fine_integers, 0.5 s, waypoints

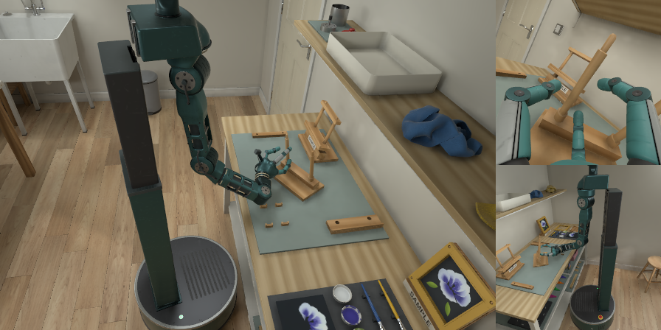R 482 20 141, 90 40 19, 40 -92 2, 67, tips 0 -39 152, 37 21 152, -37 21 152. Base. Camera -144 -913 1035, 33 68 -66, 92 -39 6
48219,2022,14113,-17867,-3955,-21680,6650,0,-3937,15229,3720,2148,15236,-3666,2116,15208,0,0,0

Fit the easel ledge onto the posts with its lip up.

46941,1443,13833,-17781,-3957,-21747,10900,0,-6176,15244,5518,3228,15271,-5321,3114,15243,-1,0,-6
